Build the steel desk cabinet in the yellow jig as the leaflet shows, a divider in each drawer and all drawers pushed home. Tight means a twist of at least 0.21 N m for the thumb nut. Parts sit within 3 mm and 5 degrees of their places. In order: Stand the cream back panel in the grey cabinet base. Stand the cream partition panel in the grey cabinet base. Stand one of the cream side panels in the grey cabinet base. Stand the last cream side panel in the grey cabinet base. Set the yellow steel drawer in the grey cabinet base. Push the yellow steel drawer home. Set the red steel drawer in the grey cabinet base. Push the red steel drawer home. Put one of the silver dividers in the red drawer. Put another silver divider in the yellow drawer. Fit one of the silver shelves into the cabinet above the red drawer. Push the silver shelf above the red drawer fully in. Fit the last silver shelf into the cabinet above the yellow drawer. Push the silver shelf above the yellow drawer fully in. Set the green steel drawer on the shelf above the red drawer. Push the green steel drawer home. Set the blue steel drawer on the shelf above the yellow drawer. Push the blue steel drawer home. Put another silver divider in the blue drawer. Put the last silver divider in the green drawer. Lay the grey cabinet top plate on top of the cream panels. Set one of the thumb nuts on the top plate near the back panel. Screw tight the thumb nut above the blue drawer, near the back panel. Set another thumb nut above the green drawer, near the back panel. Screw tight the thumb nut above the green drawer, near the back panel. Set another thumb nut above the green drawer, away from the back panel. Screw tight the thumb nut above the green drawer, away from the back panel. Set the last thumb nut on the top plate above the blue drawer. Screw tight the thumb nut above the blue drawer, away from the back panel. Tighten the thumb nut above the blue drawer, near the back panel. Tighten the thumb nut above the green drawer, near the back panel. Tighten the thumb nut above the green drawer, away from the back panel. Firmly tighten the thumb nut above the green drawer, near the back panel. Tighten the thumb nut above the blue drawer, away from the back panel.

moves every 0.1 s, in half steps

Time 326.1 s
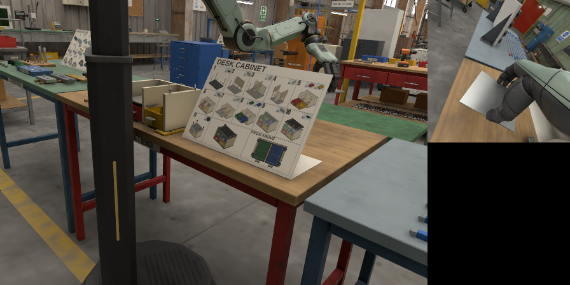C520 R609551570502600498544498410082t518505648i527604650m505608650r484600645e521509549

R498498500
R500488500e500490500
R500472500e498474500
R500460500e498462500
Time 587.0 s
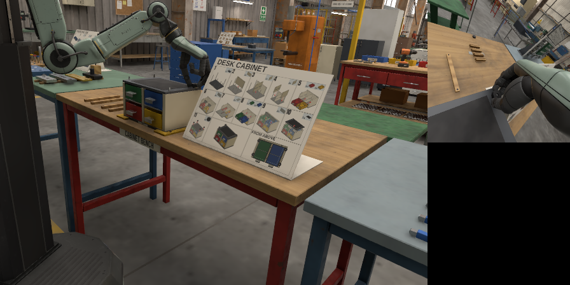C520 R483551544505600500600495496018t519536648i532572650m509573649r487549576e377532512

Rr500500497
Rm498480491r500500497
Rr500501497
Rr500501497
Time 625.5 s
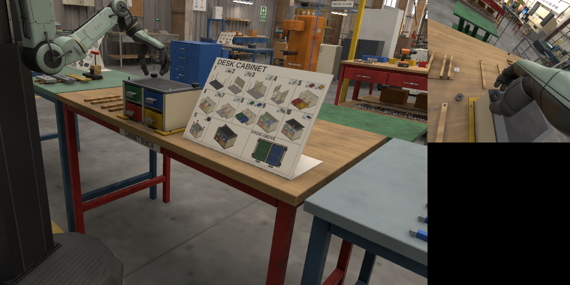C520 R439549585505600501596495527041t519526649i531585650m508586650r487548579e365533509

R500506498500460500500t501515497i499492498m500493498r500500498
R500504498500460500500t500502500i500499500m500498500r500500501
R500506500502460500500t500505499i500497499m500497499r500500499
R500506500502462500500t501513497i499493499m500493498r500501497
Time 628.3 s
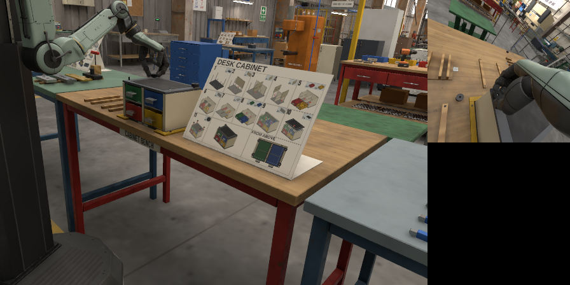C520 R438551585505600501598495519020t513536647i531574649m507577648r487552568e365533509

Ri500501500m500501500
R502498498500502500500t501501499i500501500m500501500
Rt500499500i500503500m500503500
Rt502493501i500508501m500508501r500499503
R500494500t504488502i499512501m500511501r500499506
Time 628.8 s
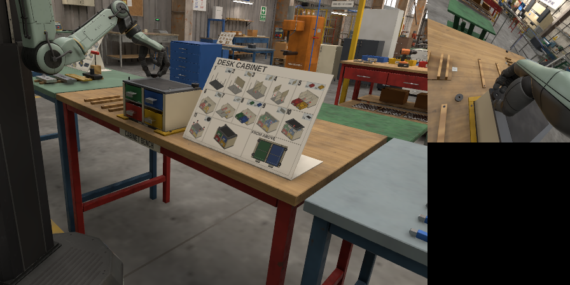C520 R438551585505600501598495518028t515533647i531578649m507581649r487551568e365533509

R500492500t504491502m501508501r500499506
R500494500t503496501m501503501r500499506
R500494500i500501500r500498505
Rr500498505
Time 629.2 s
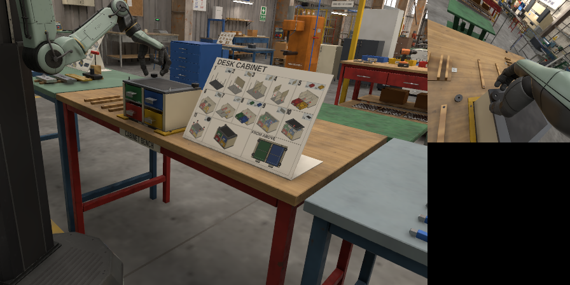C520 R439549585505600501598495518045t519524649i530587650m508588650r487549577e365533510

hold
hold
hold
hold
R502474500
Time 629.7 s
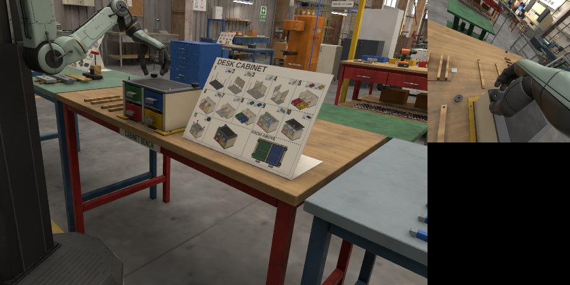C520 R438548585505600501598495518045t519524649i531587650m508588650r487548580e366533510

R511452494
R540462476500504500500
R573486457502506500500
R591502445502508500500
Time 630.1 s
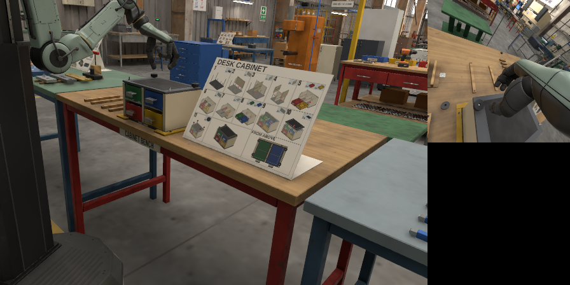C520 R450542578505600502599494515045t519524649i531587650m508588650r487548580e369532513

R594510441502508500500
R587510446502506498500
R575508455501506496500
R542504474
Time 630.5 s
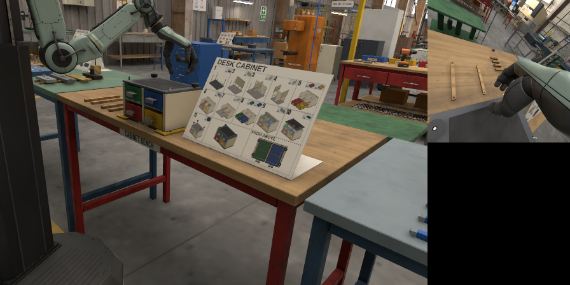C520 R468544567506600503599494510045t519524649i531587650m508588650r487548580e374532514

R513502491500502498500
hold
hold
hold
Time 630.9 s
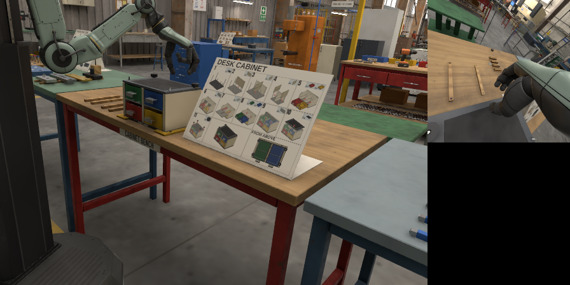C520 R468544567506600503599493510045t519524649i531587650m508588650r487548580e374532514

B504500505
B511500514
B519500525
B527501535
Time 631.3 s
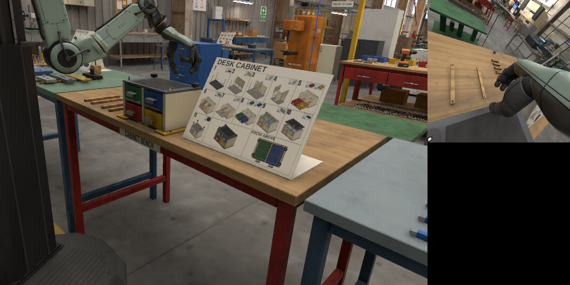C520 R471544571507600503599493515045t519524649i531587650m508588650r487548580e379532514

R504502501 B534501544
R502502502 B539502549
B543502555
B547503559
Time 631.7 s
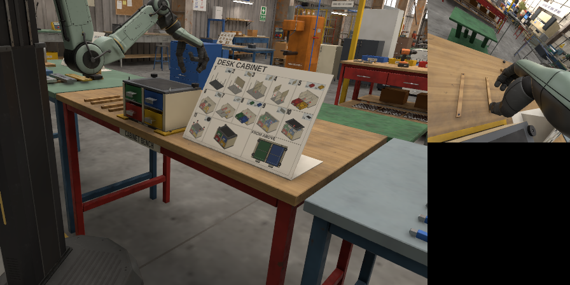C520 R477544587506600504595493530045t519524649i531587650m508588650r487548580e394532516

B549503562
B551503563
R500500502 B551503562
B549503560
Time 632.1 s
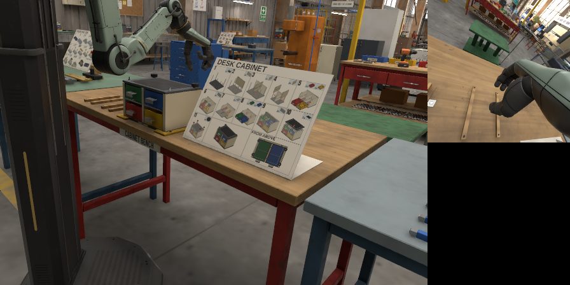C520 R482544605505600505588493546045t519524649i531587650m508588650r487548580e415532521

B546503557
B542503552
B536502544
B531502536
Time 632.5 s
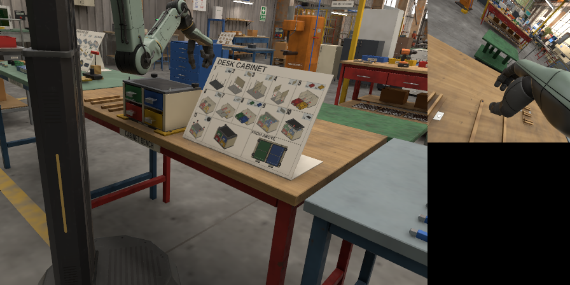C520 R483544624504600506579493561045t519524649i531587650m508588650r487548580e431532529

R500500498 B524501528
B517501519
B509501510
R497498496
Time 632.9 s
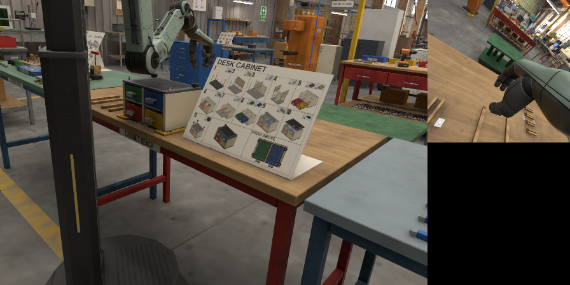C520 R484544630504600506576494565045t519524649i531587650m508588650r487548580e437532533

hold
R498498498
hold
hold
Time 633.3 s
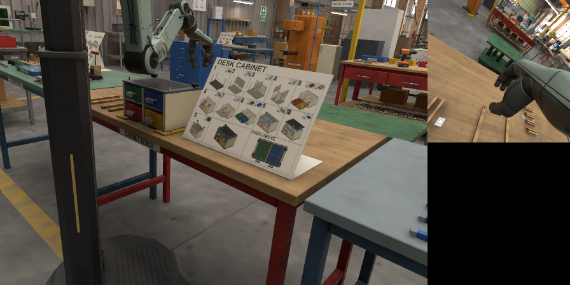C520 R484544630504600506576493565045t519524649i531587650m508588650r487548580e437532533

hold
hold
hold
R533506493500504500500 B500500500
